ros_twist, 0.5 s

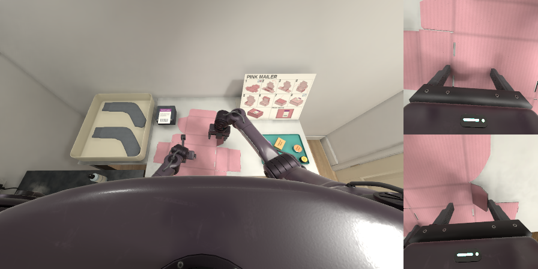R 489 -95 73, 0 3 -100, -12 -99 -3, 82. L 396 93 17, 25 -3 -97, -12 -99 0, 96. Base. Head 0 63. Camera 111 -2 856, 46 0 -89, 0 -100 0

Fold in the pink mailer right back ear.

right_twist: {linear: {x: 0.013, y: 0.115, z: -0.018}, angular: {x: 0.13, y: -0.02, z: 0.00}}
right_gripper: {position: 0.079}
left_twist: {linear: {x: 0.000, y: 0.004, z: 0.000}, angular: {x: 0.00, y: 0.00, z: 0.00}}
left_gripper: {position: 0.096}
cmd_vel: {linear: {x: 0.000, y: 0.000}, angular: {z: 0.003}}
head: {pan: 0.00, tilt: 0.00}
